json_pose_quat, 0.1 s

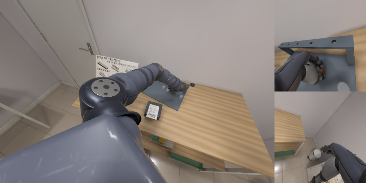R 351 -437 525, 0 0 -100, 100 0 0, 96, tips 15 -12 123, 21 106 124, 4 106 125, -13 107 122, -28 104 102. L 663 412 24, 15 -5 -99, -36 -93 0, 12, tips 15 -33 125, 24 -60 125, 7 -60 125, -10 -40 66, -21 -39 59. Base. Head 63 51. Camera 85 67 725, 29 56 -77, 89 -46 0
{"right": {"position": [0.351, -0.437, 0.525], "rotation": [0.000, -0.707, -0.707, 0.000], "gripper": 0.096, "thumb": [0.015, -0.012, 0.123], "index": [0.021, 0.106, 0.124], "middle": [0.004, 0.106, 0.125], "ring": [-0.013, 0.107, 0.122], "little": [-0.028, 0.104, 0.102]}, "left": {"position": [0.663, 0.412, 0.024], "rotation": [0.013, 0.980, -0.181, 0.080], "gripper": 0.012, "thumb": [0.015, -0.033, 0.125], "index": [0.024, -0.060, 0.125], "middle": [0.007, -0.060, 0.125], "ring": [-0.010, -0.040, 0.066], "little": [-0.021, -0.039, 0.059]}, "base": [0.000, 0.000, 0.000], "head": [1.094, 0.886]}

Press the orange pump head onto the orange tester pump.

{"left": {"position": [0.663, 0.411, 0.023], "rotation": [0.014, 0.980, -0.181, 0.080], "gripper": 0.000, "thumb": [0.015, -0.036, 0.124], "index": [0.024, -0.059, 0.125], "middle": [0.007, -0.059, 0.125]}, "head": [1.092, 0.885]}
